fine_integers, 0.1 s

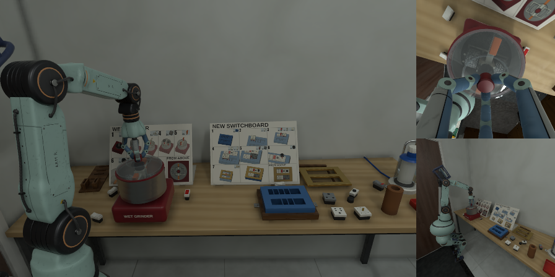R 354 -42 255, -4 -1 -100, -3 -100 1, 23, tips 0 -20 146, 17 10 146, -17 10 146. Base. Camera -480 -523 724, 89 21 -41, 20 -98 -5
35361,-4211,25534,31341,-549,-555,2350,0,-1974,14574,1674,1029,14569,-1698,1031,14621,0,0,0

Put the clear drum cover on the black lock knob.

35348,-4236,25435,31413,-537,-472,874,0,-1381,14276,776,522,14169,-795,523,14218,1,1,1
